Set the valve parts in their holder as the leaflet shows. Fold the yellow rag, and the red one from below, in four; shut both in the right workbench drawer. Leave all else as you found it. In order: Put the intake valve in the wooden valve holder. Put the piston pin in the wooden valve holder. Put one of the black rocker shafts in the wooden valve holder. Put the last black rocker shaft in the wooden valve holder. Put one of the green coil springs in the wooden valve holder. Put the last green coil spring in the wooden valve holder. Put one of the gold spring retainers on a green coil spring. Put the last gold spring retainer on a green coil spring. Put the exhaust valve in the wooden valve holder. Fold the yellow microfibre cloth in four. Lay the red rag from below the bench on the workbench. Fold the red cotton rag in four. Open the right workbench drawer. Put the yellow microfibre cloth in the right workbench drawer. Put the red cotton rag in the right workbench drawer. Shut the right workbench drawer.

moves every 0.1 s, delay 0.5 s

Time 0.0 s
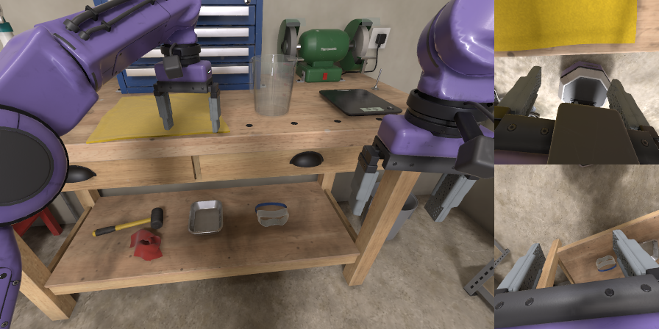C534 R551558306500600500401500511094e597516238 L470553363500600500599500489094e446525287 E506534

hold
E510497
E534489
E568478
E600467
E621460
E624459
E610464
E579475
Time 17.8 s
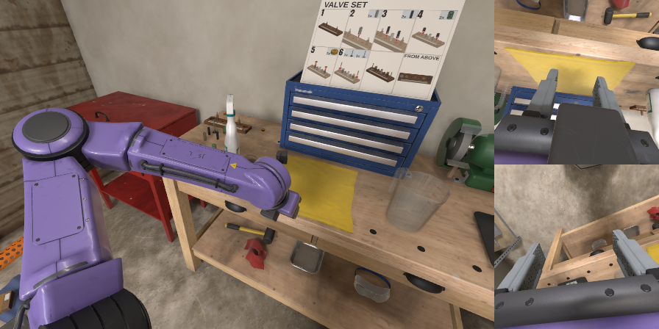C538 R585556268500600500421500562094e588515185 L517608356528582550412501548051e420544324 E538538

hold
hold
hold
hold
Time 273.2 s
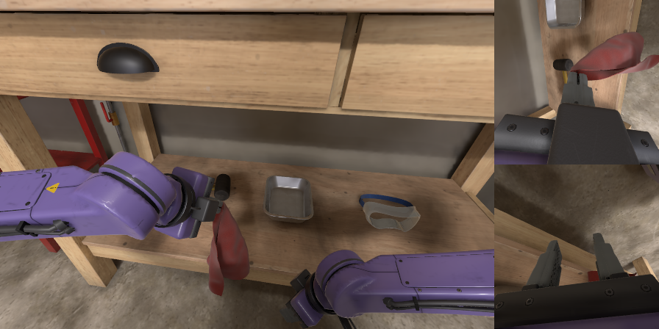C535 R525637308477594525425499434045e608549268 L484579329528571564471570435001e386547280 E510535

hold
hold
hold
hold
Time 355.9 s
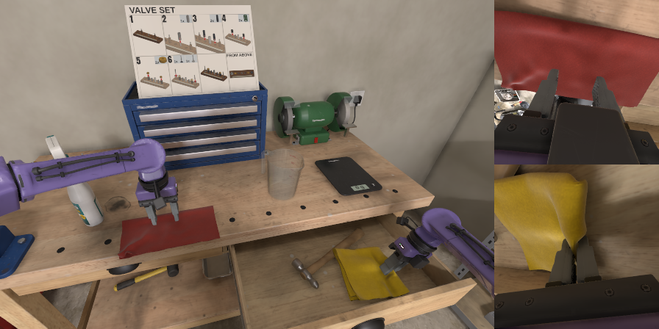C535 R607670348460592494591540513009e608597273 L441626362500600500597500525049e396552294 E510535

R504503497500501500529 L500512500
R501501499 L500513500500500500500
R499499500 L499512500
L500512500
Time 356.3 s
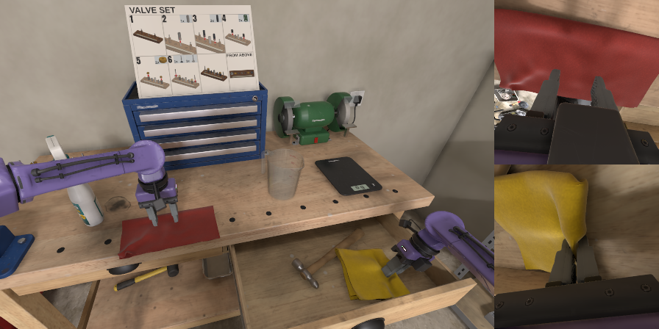C535 R609672347459591495591541511009e609598272 L441628361500600500597500526045e395553294 E510535

R501498500 L500511500
R506495501 L500510499
R511490503500502498500 L500508500
R514483504500504496500 L500506500
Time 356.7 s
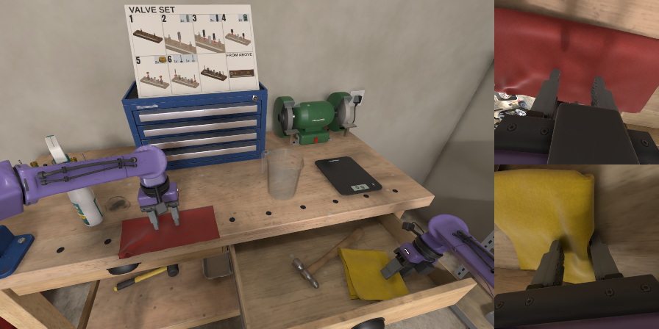C535 R610673346459591495591541510038e610599271 L441631361500600499597500526045e396553295 E510535

R514475503500507493500 L500505500
R511468501500510492500 L500504500
R506461500500513491500
R500458499500516492500 L500502499
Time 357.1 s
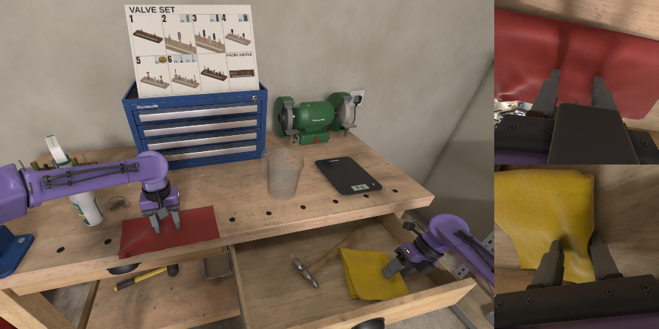C535 R611672346459591496591541510038e610599271 L441635361500600499597500526045e396554295 E510535

R496459499500517493500
R495466499499515495500e513485485
R496476499499512496500
R498487499
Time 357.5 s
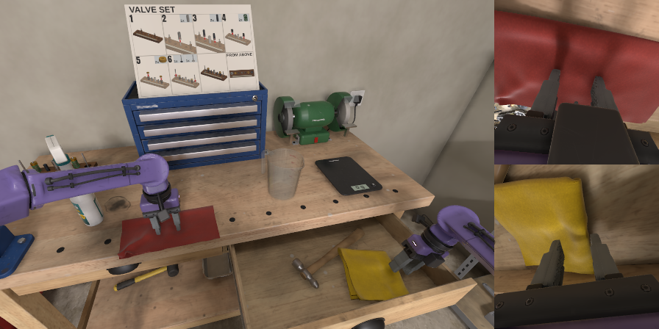C535 R615662347467595500595533501038e616592267 L441637361500600499597500526045e396555296 E510535

hold
R500498500500501500500
hold
hold
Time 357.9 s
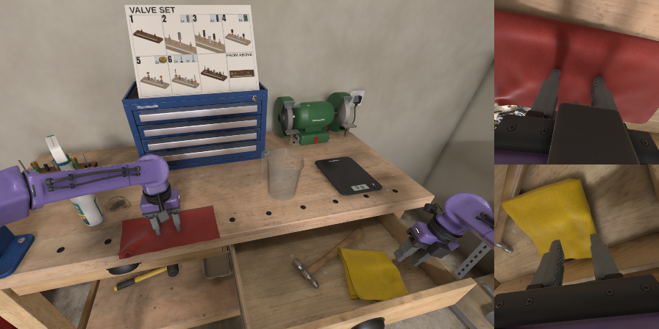C535 R614650347475597504595526484038e621587261 L441637361500600500597500526045e396555296 E510535

L500502500
L500503500
hold
L500503500500500500494
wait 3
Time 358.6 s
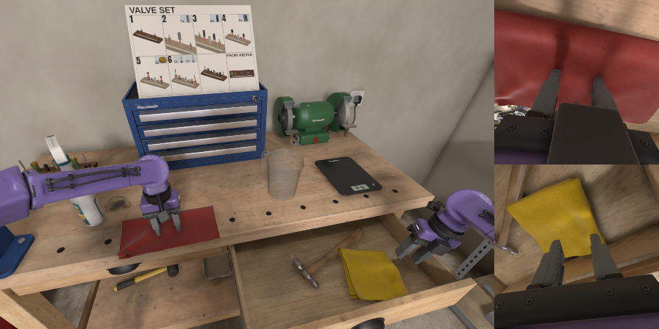C535 R614649347476597505595525481038e622586261 L441637361500600500597500526045e396555296 E510535

L500503500500500500495
hold
L500503500500500500493
hold
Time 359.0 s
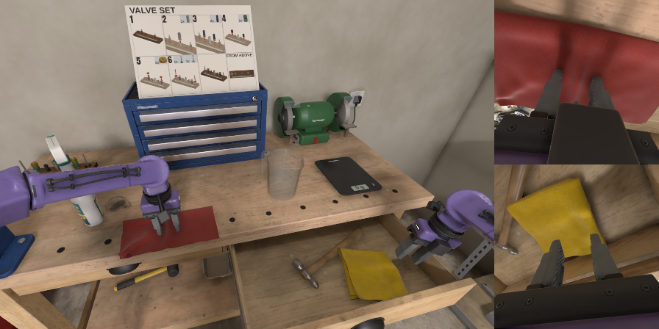C535 R614649347476597505595525481038e622586261 L441637362500600500597500526040e396555296 E510535

L500503500500500500494
hold
L499503500499500500493
hold
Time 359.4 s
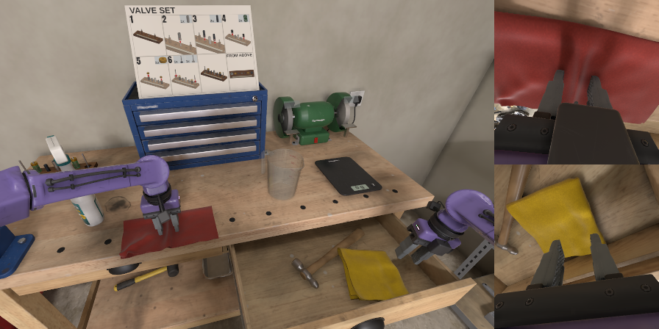C535 R614649347476597505595525481038e622586261 L441637362500600500597500526029e396555296 E510535

hold
L499503500500500500500
hold
L499503500500500500495
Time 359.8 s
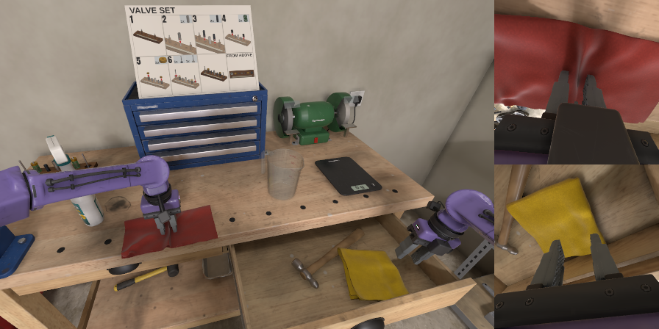C535 R614649347476597505595525481038e622586261 L441637362500600500597500526017e396555296 E510535

hold
hold
hold
L500503500500500500494
L500503500500500500494
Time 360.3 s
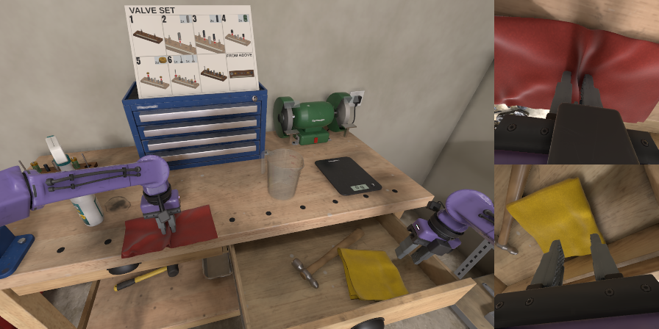C535 R614649347476597505595525481038e622586261 L441637362500600500597500526012e396555296 E510535

L500503500500500500495
hold
L499503500
hold
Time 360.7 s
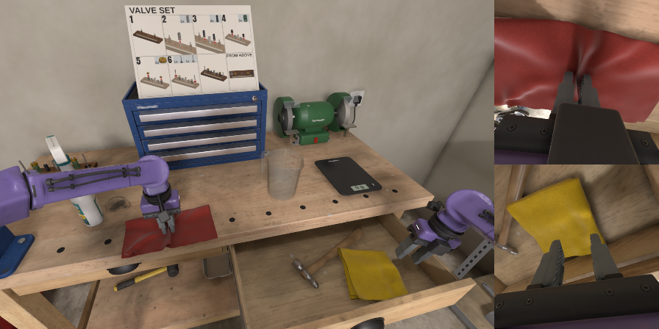C535 R614649347476597505595525481038e622586261 L441637362500600500597500526003e396555296 E510535

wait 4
L499500500
L499497500
L499493500e498501499
L500489500
L500487500
L500488500
L500489500
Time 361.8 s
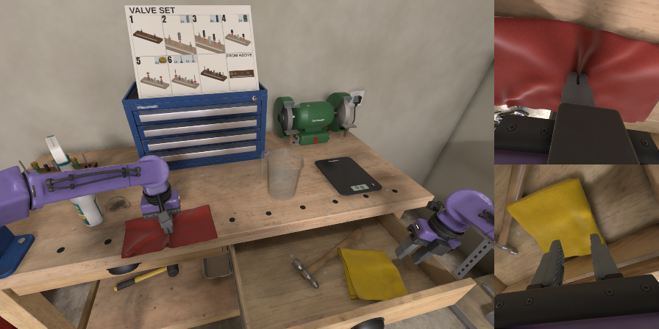C535 R614649347476597505595525481038e622586261 L441637361500600500597500526002e396555296 E510535

L500492500
L500494500
L500497500
hold
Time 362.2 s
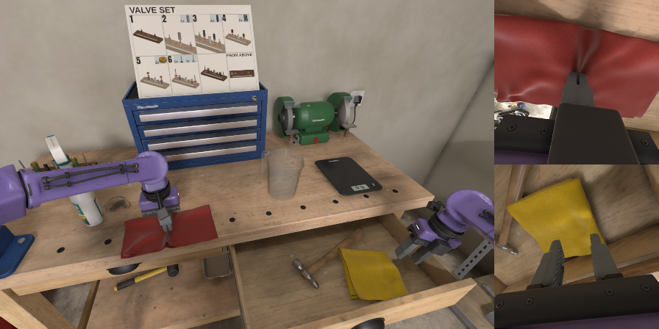C535 R614649347476597505595525481038e622586261 L441633361500600500597500526002e395555295 E510535

hold
hold
L500504500
L500508500
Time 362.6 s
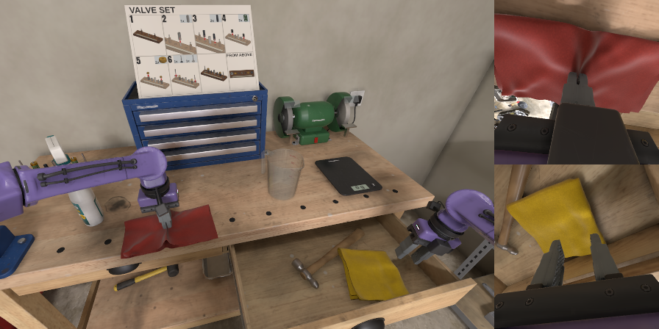C535 R614649347476597505595525481038e622586261 L441631361500600500597500526002e395554295 E510535

L500512499
L500513500
L500513499
L500511500
L500507500
L501504500500500500514
